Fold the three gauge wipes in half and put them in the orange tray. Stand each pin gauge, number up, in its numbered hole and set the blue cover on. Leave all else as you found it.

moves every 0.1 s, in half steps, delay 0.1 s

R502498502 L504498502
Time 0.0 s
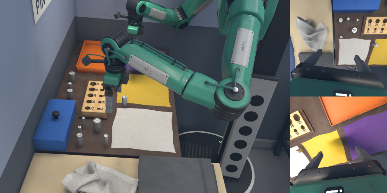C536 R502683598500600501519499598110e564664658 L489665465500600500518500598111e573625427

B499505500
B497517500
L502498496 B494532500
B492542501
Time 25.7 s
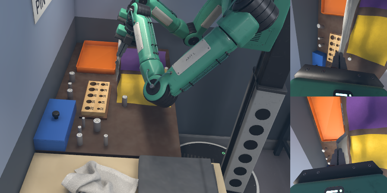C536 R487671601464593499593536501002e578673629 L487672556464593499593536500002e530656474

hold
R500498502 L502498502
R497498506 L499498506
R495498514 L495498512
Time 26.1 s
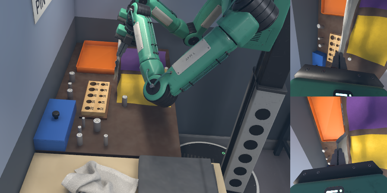C536 R487671602464593499593536501002e578673630 L487672557464593499593536500002e530657475

R492498519500500502500 L490498517
R487498525 L485498525
R483498530 L483498530500500502500
R478498538502502502500 L478498538
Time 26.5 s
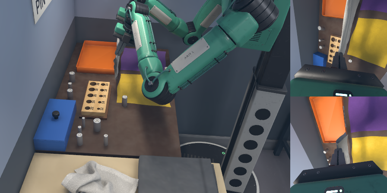C536 R484671606463593499593537501002e577672632 L484672561464593499593536500002e528655480

R473500545502502504500 L473496543502500504500
R469500549 L469496547
R469500551500500504500 L469498549
R469500551 L467498549502500504500
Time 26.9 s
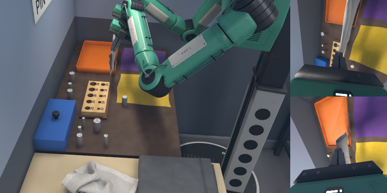C536 R477671616462592500592538500002e575670637 L478672571462592500592538500002e525653489

R467500551502500504500 L467498549
R465498549502500504500 L467498549
R467500551e483482526 L467498549500500504500
R466500555500502504500e483480528 L464500553
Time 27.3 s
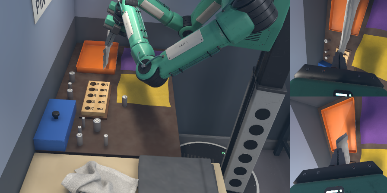C536 R470672627460591500591540500002e572667642 L470673582460592500592540500002e522649500

R464502557 L464502555
R464502559 L464502557502500502500
R464502557502500502500 L464502557
R464504555 L464504555
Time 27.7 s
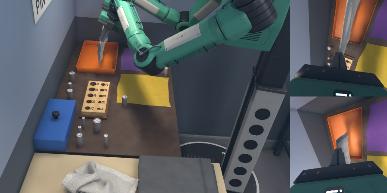C536 R462673640458591500591542499002e569662647 L462673594459591500591541500002e520643512

R462504552502500504500 L464506553500500504500
R461506546 L463508546
R462508538 L462508540
R463508530 L461510530502500502500
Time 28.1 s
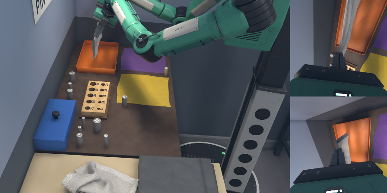C536 R453675651457590500590543500002e564658649 L453675605458591499591542500002e520636525

R462510522502500502500 L462512520
R463516512 L463518512
R465522506500500502500 L465524506
R470526503 L470528503
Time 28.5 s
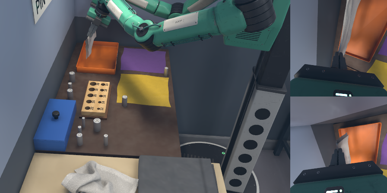C536 R445678656457590500590543500002e559655649 L446678610457590500590543500002e520631531

R476528502 L474528501
R480524500 L480524500
R484518498 L486518499
R490510497 L490512497
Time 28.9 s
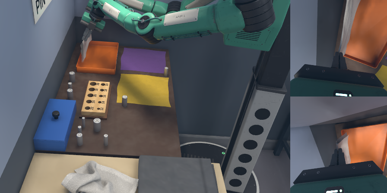C536 R439685657456590500590544500002e555652646 L439685611457590500590543500002e521626539

R496504498 L496506496
R500500498 L500500496
hold
hold
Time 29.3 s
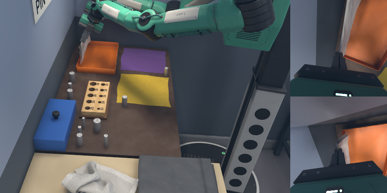C536 R438686657456590500590544500002e554651646 L437687611457590500590543500002e521624540

hold
hold
L505496494
R503496494 L505496490
hold
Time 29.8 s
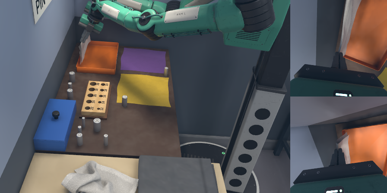C536 R438686657456590500590544500002e554651646 L438687611457590500590543500002e521625539

hold
hold
hold
R502500498 L504498496
R502502498 L504502496
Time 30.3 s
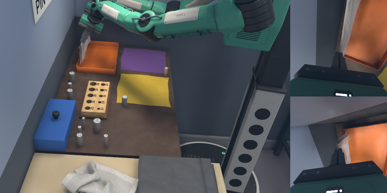C536 R438686656456590500590544500002e554652646 L438687610457590500590543500002e521625539

R502508496 L504506496
R504512496 L506510497
R508516499 L510514497500500502500
R512516499 L513516495
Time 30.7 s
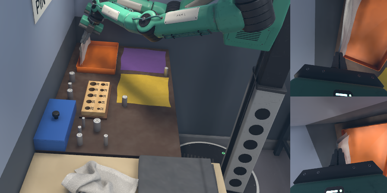C536 R438689656456590500590544500002e555653645 L438689610457590500590543500002e522626539

R516518498 L519516496
R522518496 L522516496
R528516497 L529516495
R530514499e521514510 L530514497
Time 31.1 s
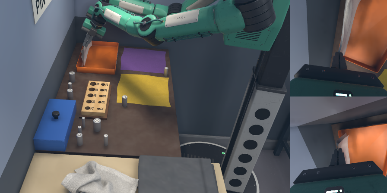C536 R442693656456590500590544500002e559656646 L442694610456590500590544500002e523631537

R530516499 L530516497
R528518499500500498500 L528516497
R526518497 L529518495500500498500
R526518497 L526518497
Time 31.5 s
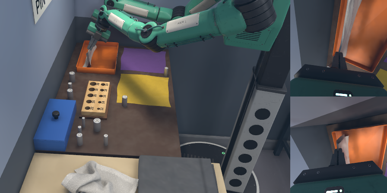C536 R447697656456590500590544500002e564659647 L447697610456590500590544500002e525636534

R526518499500500498500 L526518497500500498500
R526518499 L526518497
R526520499 L526520497
R526522499 L526522497500500498500
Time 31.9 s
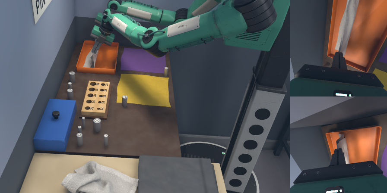C536 R453702656458591500591542500002e570663648 L453702610457590500590543500002e527641532

R524520498500500498500 L524520496
R524520496 L524520496
R524522496 L524522496500500498500
R524522498 L522522498
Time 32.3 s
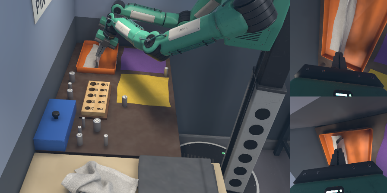C536 R457706656459591500591541500002e573665648 L458707610458591500591542500002e529643531

R524522498500500498500 L524522498
R522520498 L524522498
R524520498 L524520496
R524520498 L524520496
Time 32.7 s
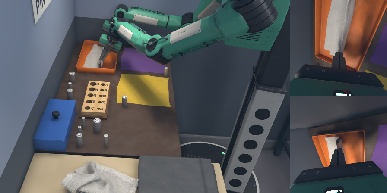C536 R463712656459591500591541500002e579668648 L463712610459591500591541500002e532647530

R522518498 L522518496
R520516498 L520516498
R516512498 L516512498
R514510499 L514508497
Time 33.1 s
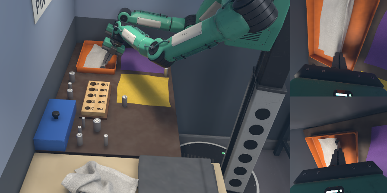C536 R467716656459591500591541500002e583670647 L467717610459591500591541500002e534650530

R508504499 L510504497
R506502499 L506504497
hold
R502498498 L502498498
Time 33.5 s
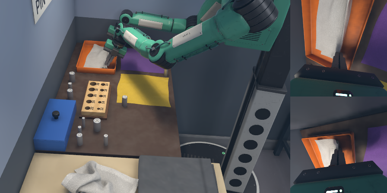C536 R468718656459591500591541500002e584670648 L469718610459591500591541500002e535651529

hold
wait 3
L500498498
hold
hold
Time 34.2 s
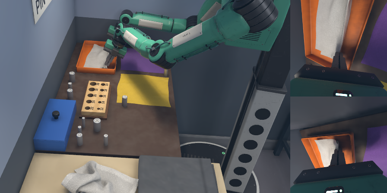C536 R468718656459591500591541500002e584670648 L469718610459591500591541500002e535650530

hold
R502498498500500500520 L502496498500500500520
hold
L500498498
hold
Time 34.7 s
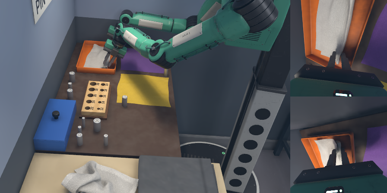C536 R468718656459591500591541500022e584670648 L469718610459591500591541500022e535650530

R502494498 L502494498
R502490498 L504490498
R504482498500500500511 L506482497502500500511e490496495
R508472497 L508472497502500498500
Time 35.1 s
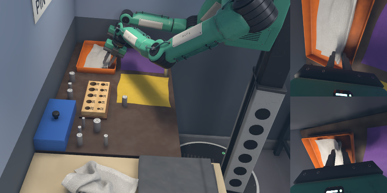C536 R469717656459591500591541500024e585670648 L469717610459591500591541500022e534650529

R512462497500500498504e499494514 L510464497500500496513
R516456498501500492500 L515458495499500492500
R518454498501500488505 L518454498499500488504
R520456498501500488500 L520456498501500488500
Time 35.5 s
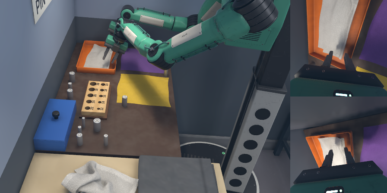C536 R471709656463593500593537500043e585669651 L471710610463593500593537500043e532650527

R524458498501500488503 L524460496501500488503
R528464497499500490500 L531464495499500488500
R534470498499500490500 L534468498499500490500
R540474498499500488500 L538474498499500490500
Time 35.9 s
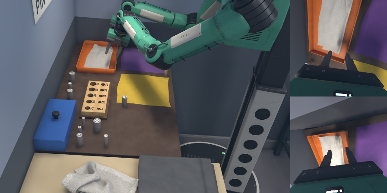C536 R476702656469595500595531500045e584668652 L476702610470596500596530500046e532650526

R542476498501500490504 L543478496499500490504
R540480498501500490500 L541482496501500492500
R534488498501500492500 L534486498501500494500
R524492496 L524492498501500494500
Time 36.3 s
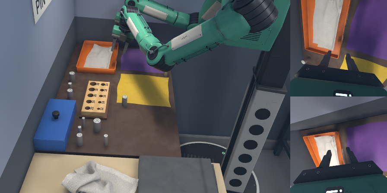C536 R485697656477597501597523500049e588668655 L485697610477597501597523500050e533652524

R514496497500500498500 L514496499
hold
hold
hold
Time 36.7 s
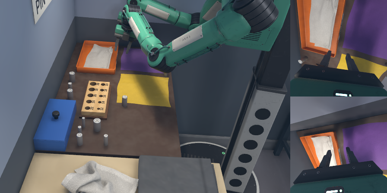C536 R487697656479598501598521500049e589669655 L487697610479598501598521500050e534652524

L498498498
L492502497500500502491
L484506498
L478510500500500504482
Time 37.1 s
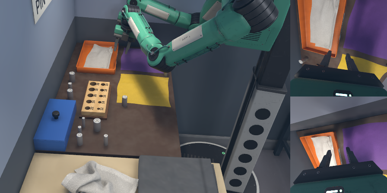C536 R487697656479598501598521500049e589669655 L485698610479598500598521500041e533652525

L470514501499500506500
L464518502499500506489
L462520502499500506500
L464522500501500508491
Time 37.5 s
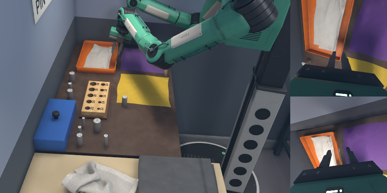C536 R487697656479598501598521500049e589669655 L477702611475597499597525500020e532649528

L466524500501500508500
L466524499499500506497
L466524500499500506500
L466526500501500506495
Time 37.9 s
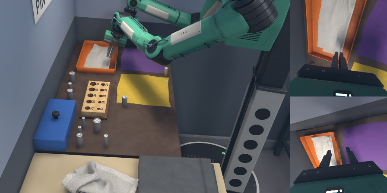C536 R487697656479598501598521500049e589669655 L469708611470596499596530500005e531646531

L472530499501500506500
L476530498
L486528499
L496526498
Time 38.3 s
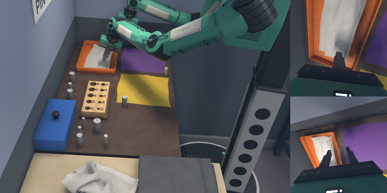C536 R487697656479598501598521500049e589669655 L464715612468595499595532500000e532643536

L502520496
L502510498e497490508
L502502498e493488505
hold
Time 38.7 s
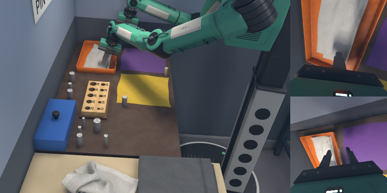C536 R487697656479598501598521500049e589669655 L464718612468595499595532500000e532643537

hold
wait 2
L500500496
hold
L502500498
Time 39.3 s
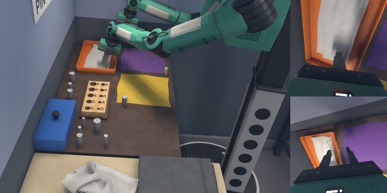C536 R487697656479598501598521500049e589669655 L464719611468595499595532500000e531642537

hold
L502500498
hold
hold
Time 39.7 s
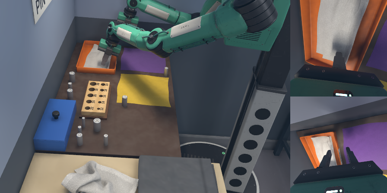C536 R487697656479598501598521500049e589669655 L464719612468595499595532500000e532642537

hold
L502500496
L506504497
L508504497
L506502497e496492504
L502500496
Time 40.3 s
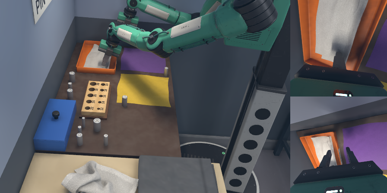C536 R487697656479598501598521500049e589669655 L464720612468595499595532500000e532642537

hold
L502500498
hold
L502500498
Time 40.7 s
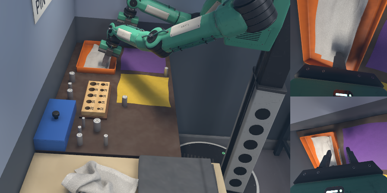C536 R487697656479598501598521500049e589669655 L464721612468595499595532500000e531641538

hold
hold
L500500496
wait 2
L502500496
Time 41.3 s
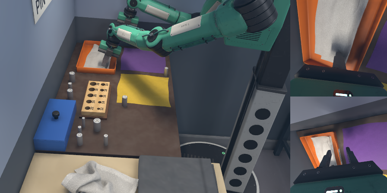C536 R487697656479598501598521500049e589669655 L464721612468595499595532500000e532641538

L507500495
L509500495
L511500495
L513500495
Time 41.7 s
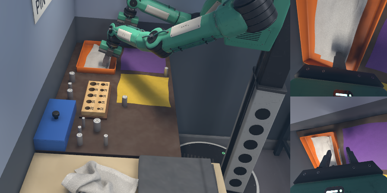C536 R487697656479598501598521500049e589669655 L465721612468595499595532500000e532642537

L513502495
L511502495
L511502495
L513502493
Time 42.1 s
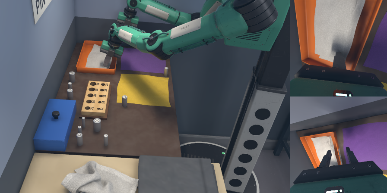C536 R487697656479598501598521500049e589669655 L467721611468595500595532500000e532644535

L513504493
L511504493
L513504495
L513504495
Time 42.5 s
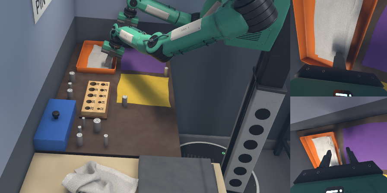C536 R487697656479598501598521500049e589669655 L468721611467595500595533500000e532645534

L513504495
L513504493
hold
L507504495
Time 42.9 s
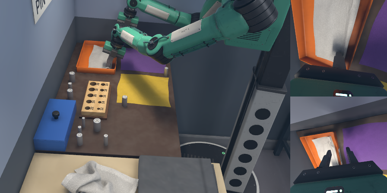C536 R487697656479598501598521500049e589669655 L470721611467595500595533500000e532646532

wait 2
R500496498
Re489510471
Re485518448
Re486520442
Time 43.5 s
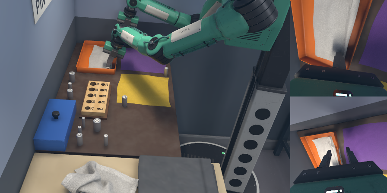C536 R487696656479598500598521500049e588671649 L470721611467595500595533500000e532647532

hold
Re492504483
R502498500
hold
